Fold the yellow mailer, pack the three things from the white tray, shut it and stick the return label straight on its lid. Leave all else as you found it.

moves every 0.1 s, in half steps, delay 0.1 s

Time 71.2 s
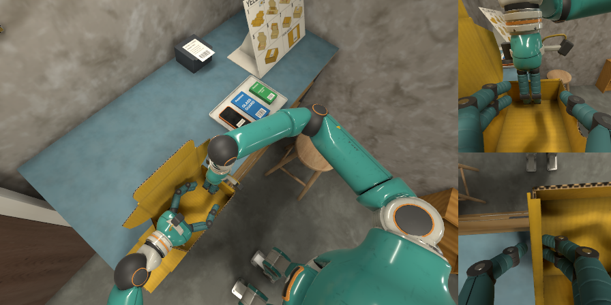C564 R508673307501600499437499422022t500480645i512519646m488519647e573626341 L492654284557531576578510438069t500544646i512458647m488458647e461647166

R492492501502500498500t500495500i500506500m500506500 L447500407492500501500t500499500
R492498499 L452502405491500505500
R492500499502500498500t500493500i500507500m500507500 L452506405489500509500
R494500497502500498500t500496500i500504500m500504500 L451514411489500507500t500503500i500496500m500496500e515462429
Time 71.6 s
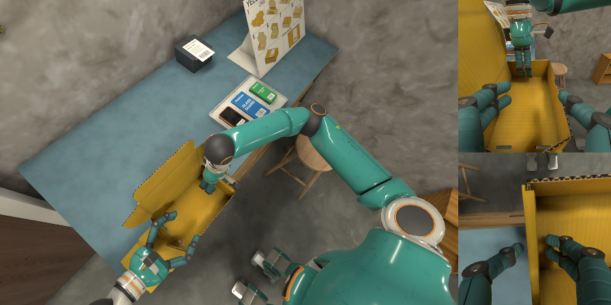C564 R506672307502600500437501422033t500475645i512524646m488525647e571625340 L481654263555538574578509438068t500543646i512458647m488458647e464641147

R494500497502500498500t500493500i500507500m500507500 L446536431496500499500e518490452
R494502497502500498500t500496500i500504500m500504500 L443560458501502492500t500503500
R492502499502500498500t500492500i500508500m500508500 L448570495506504481500
R494502499502500498500t500496500i500504500m500504500 L460564525511504473500
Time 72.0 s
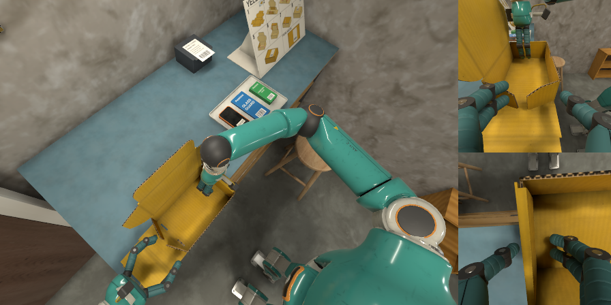C564 R505672306503600502437503422046t500468645i512531646m488531647e569625339 L469665253558534574578505437074t500546646i512455647m488455647e467645143

R494500499502500498500t500492500i500508500m500508500 L479540526508504481500
R494500497502500498500t500496500i500504500m500504500e490486497 L495514509
R494500497t500491500i500509500m500509500
R494500497502500498500t500497500i500504500m500504500
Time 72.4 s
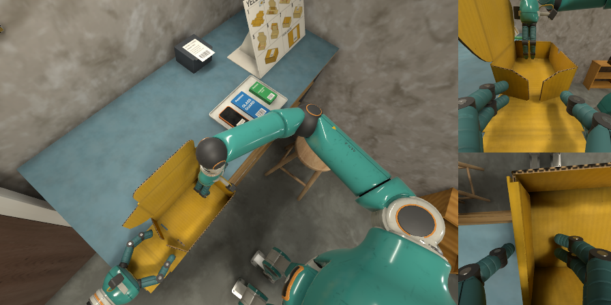C564 R503672306504600503437505422059t500461645i512537646m488538647e567623338 L467670256562526574577501436075t500546646i512455647m488455647e468652148

R494508497t500492500i500508500m500508500
R494516499t500495500 L501500504
R498518500 L512500516
R500514500 L523498527
